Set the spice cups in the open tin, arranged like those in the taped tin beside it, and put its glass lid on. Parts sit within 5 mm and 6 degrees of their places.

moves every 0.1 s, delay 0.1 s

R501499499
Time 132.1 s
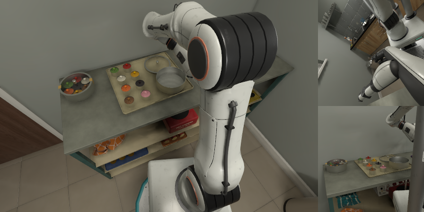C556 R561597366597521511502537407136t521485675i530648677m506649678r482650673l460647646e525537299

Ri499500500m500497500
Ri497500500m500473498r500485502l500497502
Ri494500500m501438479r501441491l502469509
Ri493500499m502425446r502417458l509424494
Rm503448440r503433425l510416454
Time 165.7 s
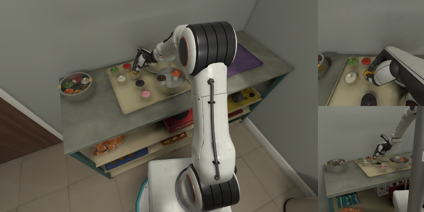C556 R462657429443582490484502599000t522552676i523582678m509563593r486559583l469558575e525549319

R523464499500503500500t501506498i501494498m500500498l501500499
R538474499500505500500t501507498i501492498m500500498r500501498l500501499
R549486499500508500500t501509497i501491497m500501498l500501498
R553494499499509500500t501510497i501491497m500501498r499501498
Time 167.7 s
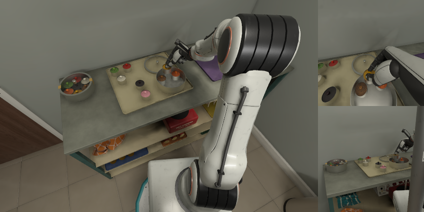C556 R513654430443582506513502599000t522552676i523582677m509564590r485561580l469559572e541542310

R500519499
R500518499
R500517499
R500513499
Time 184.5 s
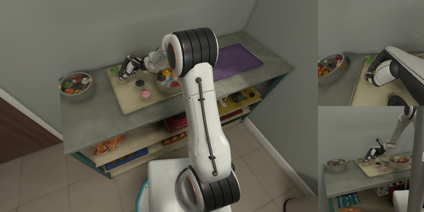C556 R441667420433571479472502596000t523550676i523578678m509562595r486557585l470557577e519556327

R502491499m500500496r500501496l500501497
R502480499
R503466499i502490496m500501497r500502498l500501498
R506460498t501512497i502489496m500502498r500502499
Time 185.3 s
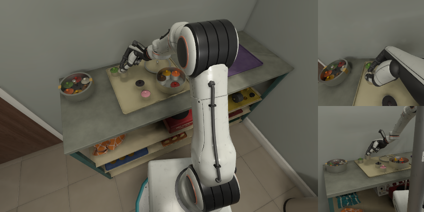C556 R449648419433571479472502596000t522551676i523579678m509564590r486560580l469559573e525547317

R552500489499496500500
R551500489499496500500
R553500489499496500500
R552500489500496500500
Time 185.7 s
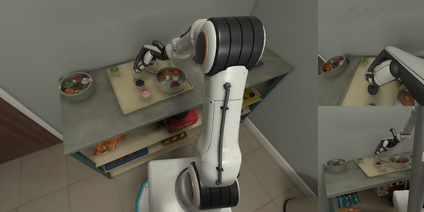C556 R470646414434571477468502595000t522551676i523579678m509564589r485561580l469559573e533544314

R552501489500496500500
R551501490499496500500
R550502490
R546503491499497500500
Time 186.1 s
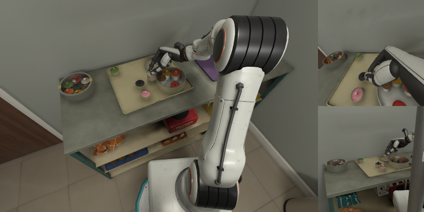C556 R493646410434571474464501593000t522551676i523579678m509564589r485561580l469559573e541543313

R539503491
R529503494
R515502496
hold
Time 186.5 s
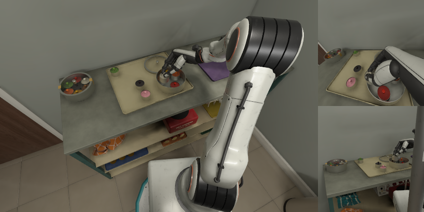C556 R510647407435570472462501593000t522551676i523579678m509564589r485561580l469559573e548544313

R500500499
R500500499500499499500t502512496
hold
R500499499
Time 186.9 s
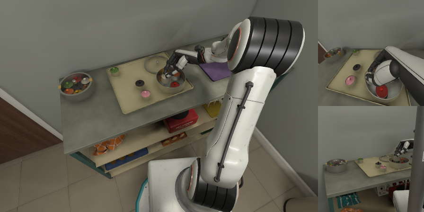C556 R510648406436571471461502592000t522551676i523579678m509564589r485561580l469559573e548545313

R500499499
R500504498
R500511497
R500516498
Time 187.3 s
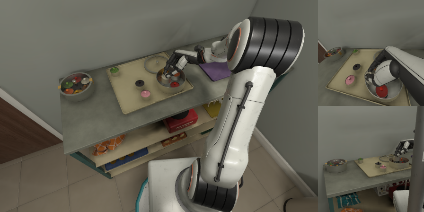C556 R510649406436571471461502592000t523551676i523579678m509564589r485561580l469559573e548545314

R501518499
R501519499
R500519499
R500518499
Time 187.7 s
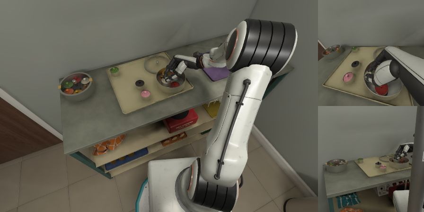C556 R510658406435571471461502592000t524551676i523579678m509564589r485561580l469559573e549548318

R500517499
R501513499
R501509499
Rt498506499
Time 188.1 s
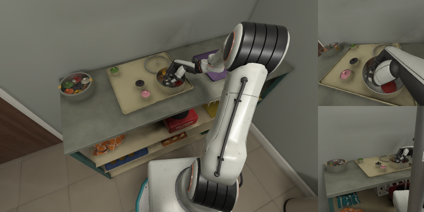C556 R510665406436571471461502592000t524556674i524574676m509564589r485561580l469559573e550551321

hold
Rt498506498
Ri501492498
R500500499t499505498i501494498
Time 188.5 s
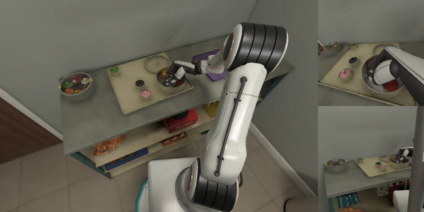C556 R510665406436571471461502592000t524557675i524574676m509564589r485561580l469559573e550551321

Rt500502500i501498499
Rt500500501i500501499
Rt500499500i500502500
Rt500498500i500502500
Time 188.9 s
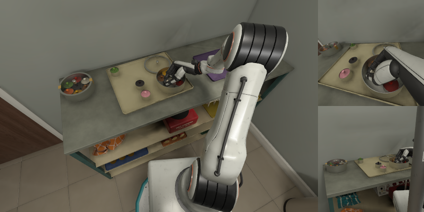C556 R510665406436571471461502592000t524556676i524575676m509564589r485561580l469559573e550551322

Rt500497500i500502500
Rt500496500i499503500
hold
Rt500498499
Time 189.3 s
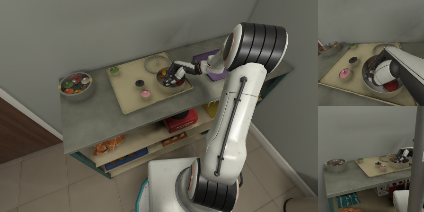C556 R510665406436571471461502592000t524553676i524578676m509564589r485561580l469559573e550551322

hold
R500497499t500501500
R500487500r501500500l499500500
R498476501
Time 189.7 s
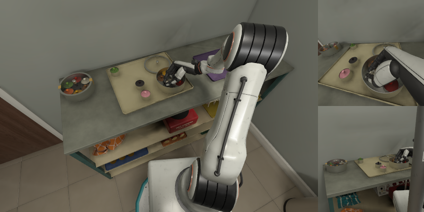C556 R510665406435571471461502592000t524551675i523579677m509564589r486561580l469559573e550550320

R490468505500500501500
R480468510500501502500t499499501i500503501m500500503r499498503l502498503
R469478517499501502500t498497501i499504501m500498510r499498505l501499505
R461490522499502503500t498497501i499505501m500499507l501499506
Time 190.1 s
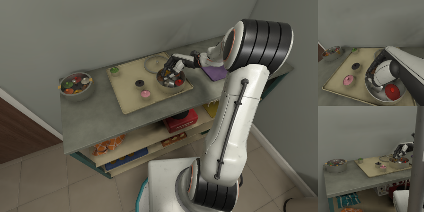C556 R506653409434570472462501593000t524552676i523580677m509564589r486560580l468559573e547547317

R458498524499503504500t498497501m500497507r500498509l501499503
R457500524499503505500m500498506l502497505
R458500524499503505500i500501500r500499507l501498504
R457500524499504505500m500500503l501499504
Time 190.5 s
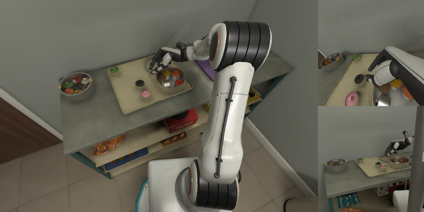C556 R488651419431566472464502593004t521548677i522585678m509560600r486557590l469556580e541551323

R459500524499504505500m499501503
R458500525499504505500l500500502
R459500524500504504500
R460500523500504503500m500501501
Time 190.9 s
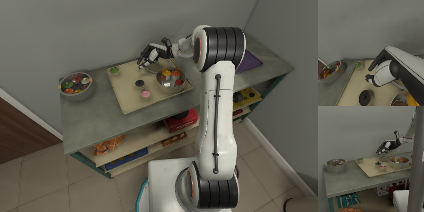C556 R469651430425561473467503595005t521547677i523585678m509561604r486557594l470555584e534558330

R467500519500503503500
R474500515
R487500508
R497499502500502501500
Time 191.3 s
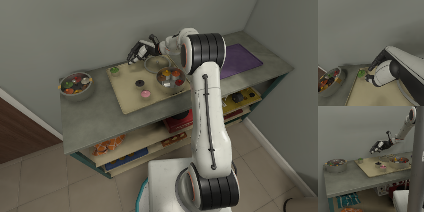C556 R453651439423558474470502595005t521547677i523585678m509562605r486557594l469555585e527565335

hold
hold
hold
hold
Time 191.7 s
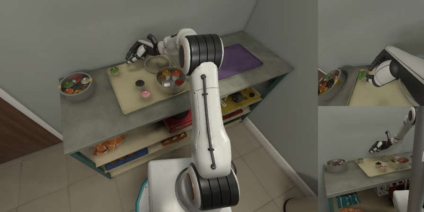C556 R453651439422557475471502596005t521547677i523585678m509562605r486557594l469555585e527565335

hold
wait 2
R491502499
R479506499
R469510499
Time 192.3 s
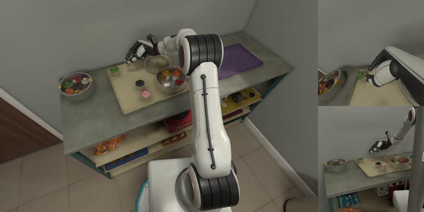C556 R451651439422557475471502596005t521547677i523585678m509562605r486557594l469555585e526565335

R466512499
R464514498
R466514498
R474517498
